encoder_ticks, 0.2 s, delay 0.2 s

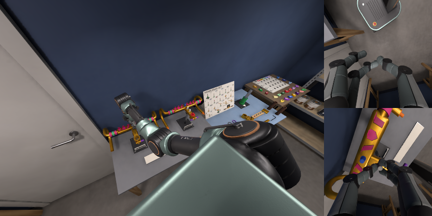R joints 37 -11 64 -10 -106 166, 579 -153 1046, -9 -3 -100, -95 -31 9, 1, tips 0 -9 145, 12 9 147, -12 9 146. L joints -42 14 129 12 -87 -27, 193 269 943, -2 -2 -100, -81 58 0, 8, tips 0 6 144, 12 -33 146, -12 -5 145. Torso joints 932. Base. Head -38 47. Camera 116 -47 1693, 54 -42 -73, -61 -79 0
2470,1925,2772,1930,840,3939,1,0,-9,145,12,9,147,-12,9,146,1573,2206,3510,2180,1062,1740,8,0,6,144,12,-33,146,-12,-5,145,932,0,0,2048,1619,2584

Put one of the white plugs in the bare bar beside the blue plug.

2477,1913,2764,1927,853,3952,0,0,-6,145,12,7,146,-12,7,145,1573,2206,3510,2181,1062,1740,7,0,5,144,12,-33,146,-12,-4,145,932,0,0,2048,1619,2584
